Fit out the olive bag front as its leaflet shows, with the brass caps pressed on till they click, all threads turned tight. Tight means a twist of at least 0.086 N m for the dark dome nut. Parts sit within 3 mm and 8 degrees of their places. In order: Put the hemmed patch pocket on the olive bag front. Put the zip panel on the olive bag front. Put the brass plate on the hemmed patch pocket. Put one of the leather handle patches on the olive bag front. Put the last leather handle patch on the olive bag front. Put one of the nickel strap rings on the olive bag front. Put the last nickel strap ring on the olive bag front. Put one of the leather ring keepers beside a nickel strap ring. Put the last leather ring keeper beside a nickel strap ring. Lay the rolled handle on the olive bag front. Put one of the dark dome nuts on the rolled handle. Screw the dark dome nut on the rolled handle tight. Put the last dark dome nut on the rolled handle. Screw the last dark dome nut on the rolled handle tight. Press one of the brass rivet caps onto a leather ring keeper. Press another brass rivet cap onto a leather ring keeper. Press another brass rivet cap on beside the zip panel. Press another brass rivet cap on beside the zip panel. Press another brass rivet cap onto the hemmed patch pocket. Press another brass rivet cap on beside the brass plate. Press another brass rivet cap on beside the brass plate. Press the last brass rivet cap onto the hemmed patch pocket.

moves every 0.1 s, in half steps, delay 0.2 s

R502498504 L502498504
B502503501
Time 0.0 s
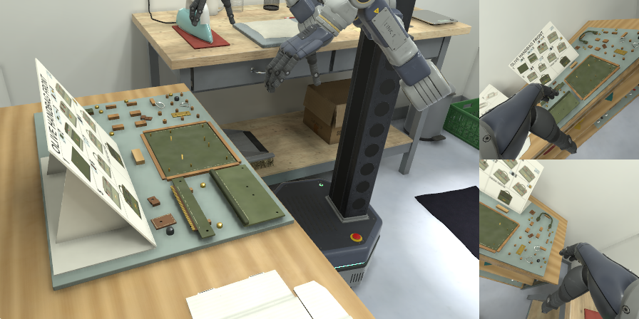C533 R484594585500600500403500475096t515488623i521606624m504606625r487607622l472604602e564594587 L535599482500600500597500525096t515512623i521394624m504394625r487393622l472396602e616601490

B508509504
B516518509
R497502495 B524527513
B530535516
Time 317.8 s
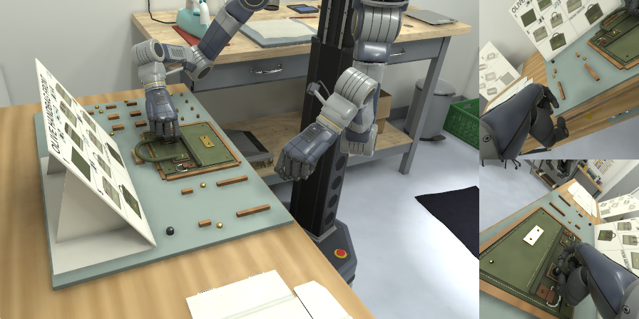C533 R457654507499600500541501409000t511538606i522560608m506545570r490541562l478541556e469632595 L538642447500600500587500549010t518471607i517435608m507457574r490460566l479461560e587646503

Rt506496500i499504500
Rt505495500i499507501
Rt504494500
Rt498497500i502504500
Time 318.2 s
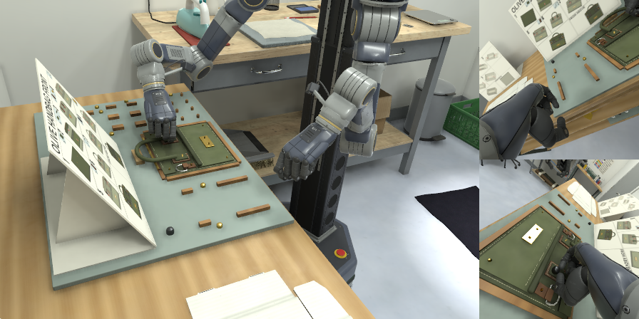C533 R457655507499600500540501409000t515537605i518560607m506545570r490541562l478541556e469632595 L537642447500600500587500549010t518471607i517435608m507457574r490460566l479461560e587646503

Rt492500500i508500500
Rt488503500i511497500
Rt488504500i510495500
Rt495506500i505494499
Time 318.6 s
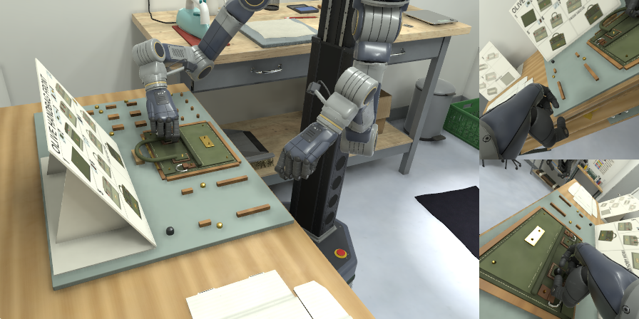C533 R458654507500600501541501409009t517532605i519567608m506545570r490541562l478541556e469633595 L538641447500600500587500549010t518471607i517435608m507457574r490460566l479461560e588646503

Rt502508499i498492498
Rt507511497i494490496
Rt509508497
hold
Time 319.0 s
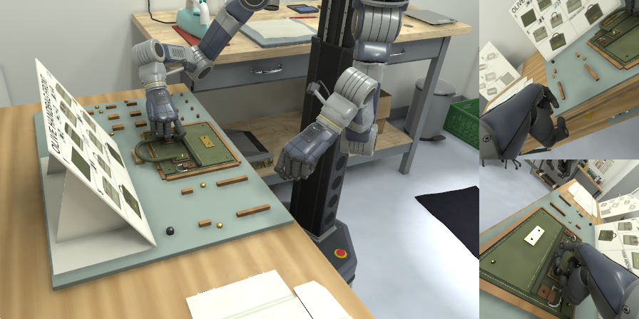C533 R458655507500600501541501409000t506537606i529560607m506545570r490541562l478541556e469633595 L538642447500600500587500549010t518471607i517435608m507457574r490460566l479461560e588646503

Rt507506496i495493496
Rt508506496
Ri495494496
Rt509507495i496494496
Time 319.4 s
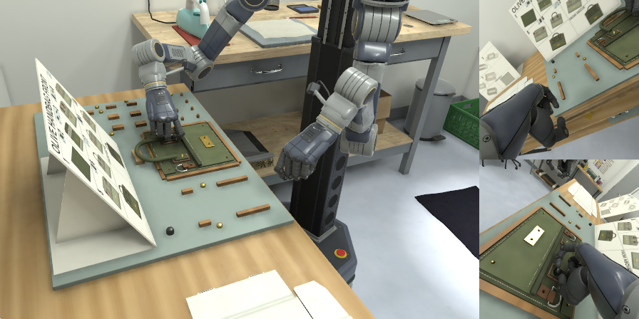C533 R458654507500600500541501409000t509539606i527559607m506545570r490541562l478541556e469633595 L538642447500600500587500549010t518471607i517435608m507457574r490460566l479461560e587646503

Rt509507495i496493496
Rt510507495i497493496
hold
Rt506498500i498502501
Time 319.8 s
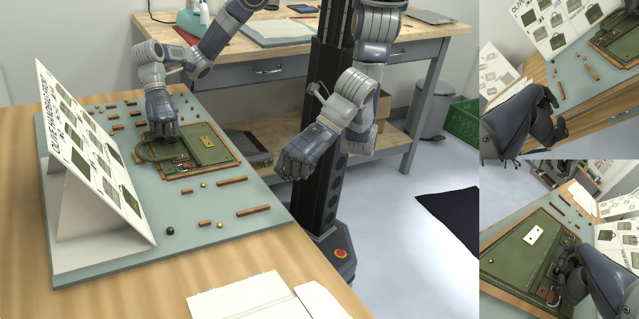C533 R457655507499600500541501409000t511538606i522560607m506545570r490541562l478541556e469632595 L538642447500600500587500549010t518471607i517435608m507457574r490460566l479461560e587646503

Rt505495500i498505501
Rt505495500i499507501
Rt501497500i501505500
Rt494499500i505502500
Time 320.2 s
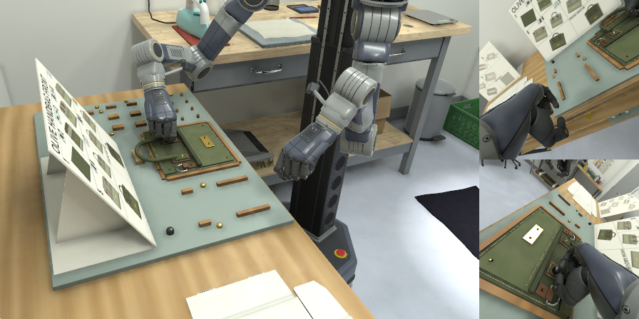C533 R457655507500600501541501409003t517535606i518562608m506545570r490541562l478541556e469632595 L538642447500600500587500549010t518471607i517435608m507457574r490460566l479461560e587646503

Rt489501500i510498500
Rt487504500i511495500
Rt492505499i507494499
Rt499507499i500493498
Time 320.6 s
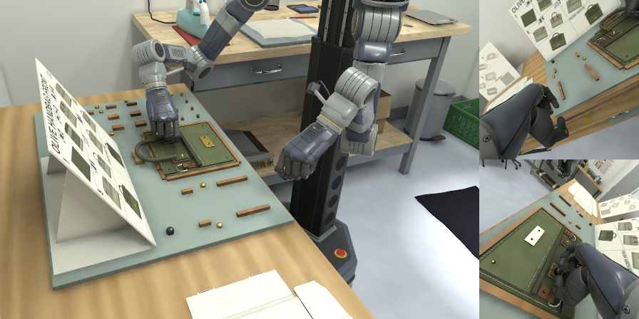C533 R458655507500600501541501409008t513532606i523566608m506545570r490541562l478541556e469633595 L538642447500600500587500549010t518471607i517435608m507457574r490460566l479461560e588646503

Rt505510498i495491497
Rt508511497i494490496
Rt508508497i495493497
Rt507506496
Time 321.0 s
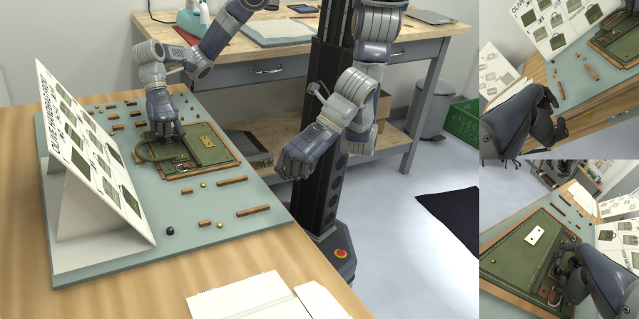C533 R458655507500600501541501409000t506537606i528559607m506545570r490541562l478541556e469633595 L538642447500600500587500549010t518471607i517435608m507457574r490460566l479461560e588646503

Rt508506496
Ri496494496
Rt508507496i495494496
Rt509507495
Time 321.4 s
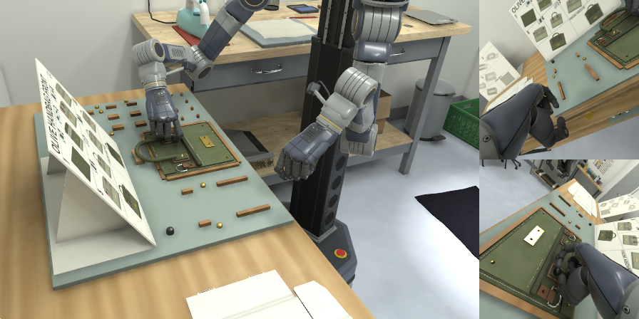C533 R458654507500600500541501409000t510538606i525559608m506545570r490541562l478541556e469632595 L538642447500600500587500549010t518471607i517435608m507457574r490460566l479461560e587646503

Rt510507495i497493496
hold
hold
Rt505496500i498504500
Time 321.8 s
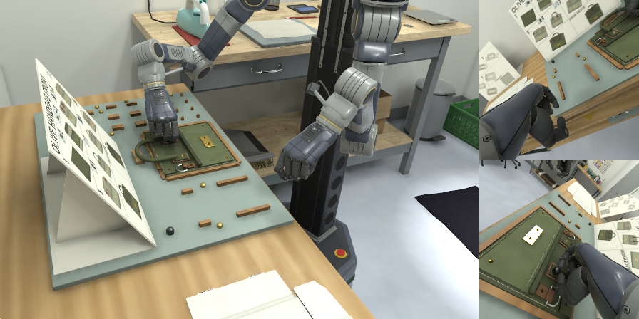C533 R457655507499600500541501409000t512538606i520560607m506545570r490541562l478541556e469632595 L538642447500600500587500549010t518471607i517435608m507457574r490460566l479461560e587646503

Rt505494500i498507501
Ri498507500
Rt497498500i503504500
Rt491500500i509500500
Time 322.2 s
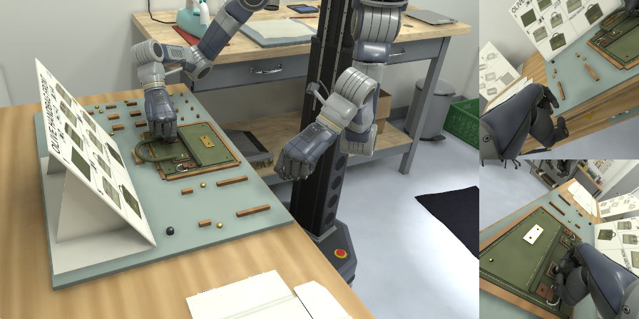C533 R457655507500600501541501409002t516536606i518561607m506545570r490541562l478541556e469632595 L537642447500600500587500549010t518471607i517435608m507457574r490460566l479461560e587646503

Rt487503500i512496500
Rt490504500i509494500
Rt496506499i503493499
Rt504509498i497491498
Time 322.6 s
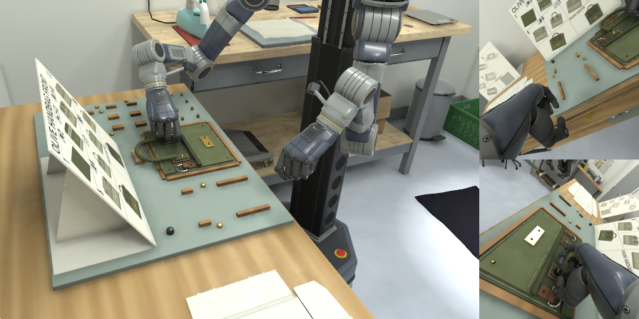C533 R458655507500600501541501409008t512533606i523567608m506545570r490541562l478541556e469633595 L538642447500600500587500549010t518471607i517435608m507457574r490460566l479461560e588646503

Rt507511497i494490496
Rt509508498
Rt507508496i495493496
Rt507506496
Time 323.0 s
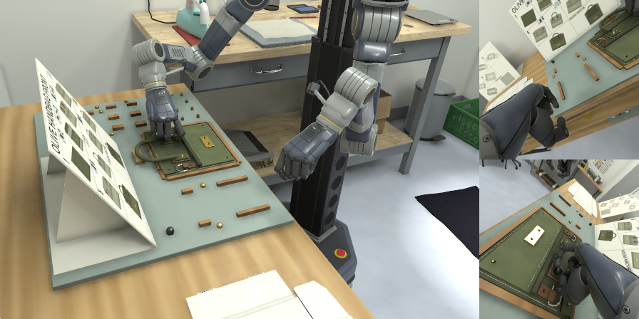C533 R458654507500600501541501409000t507538606i528559607m506545570r490541562l478541556e469633595 L538642447500600500587500549010t518471607i517435608m507457574r490460566l479461560e588646503

Rt508506496i495493496
Rt508506496i495494496
Rt509507495i495494496
Rt509507495i496493496
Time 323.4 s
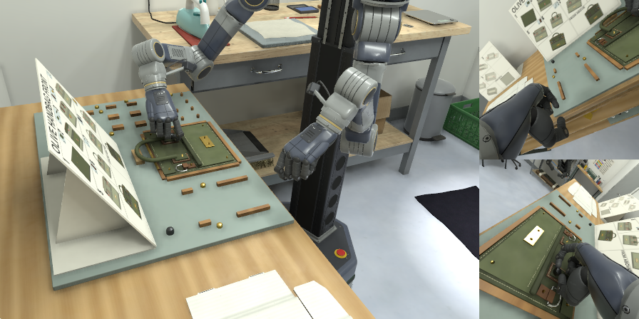C533 R458654507500600500541501409000t509538606i526559608m506545570r490541562l478541556e469632595 L538642447500600500587500549010t518471607i517435608m507457574r490460566l479461560e587646503

Rt509507495
Rt509507495
Rt506497500i499503500
Rt506495500i499506500
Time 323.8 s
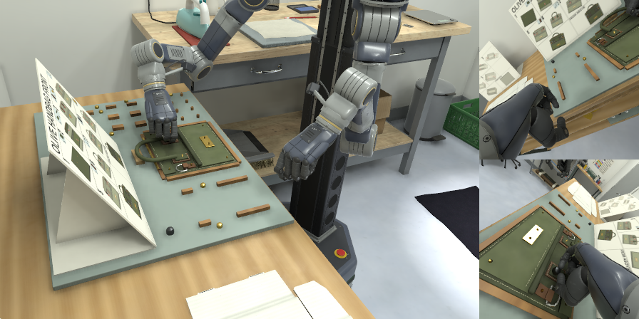C533 R457655507499600500541501409000t513538605i519560607m506545570r490541562l478541556e469632595 L537642447500600500587500549010t518471607i517435608m507457574r490460566l479461560e587646503

Rt505495500i499507500
Rt499497500i501505500
Rt492499500i506501500
Rt488502500i511497500
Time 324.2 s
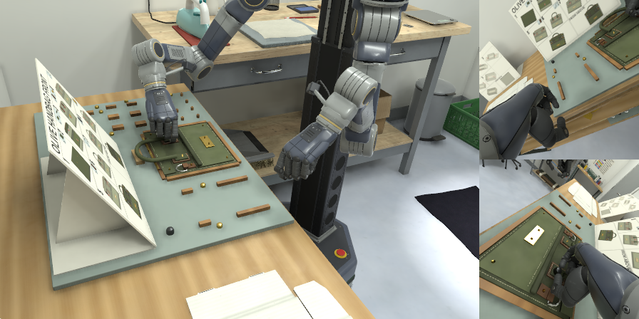C533 R458654507500600501541501409007t519533605i518565607m506545570r490541562l478541556e469633595 L538641447500600500587500549010t518471607i517435608m507457574r490460566l479461560e587646503

Rt488504500i511495500
Rt494505500i506494500
Rt501508499i499492499
Rt506510497i494490497
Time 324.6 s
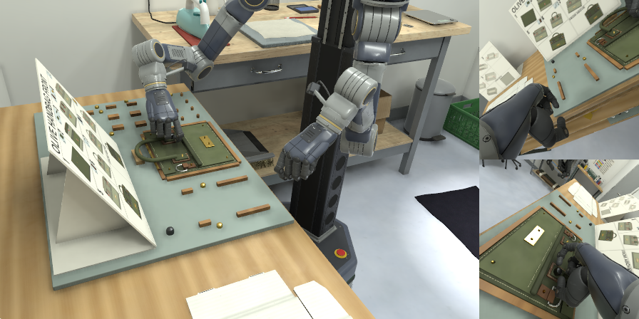C533 R458655507500600501541501409007t510533606i526565607m506545570r490541562l478541556e469633595 L538642447500600500587500549010t518471607i517435608m507457574r490460566l479461560e588646503

Rt508511496i494491496
Rt508508497
Ri495493496
Rt508506496
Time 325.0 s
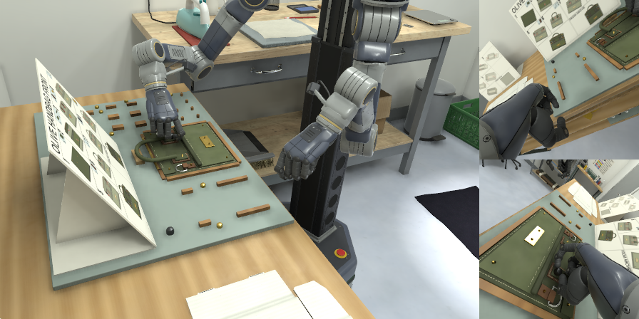C533 R458654507500600500541501409000t508539606i527559608m506545570r490541562l478541556e469633595 L538642447500600500587500549010t518471607i517435608m507457574r490460566l479461560e588646503

Rt508506495i495493495
Rt509507495i496493496
Rt509507495i496493496
Rt509508495i496493496
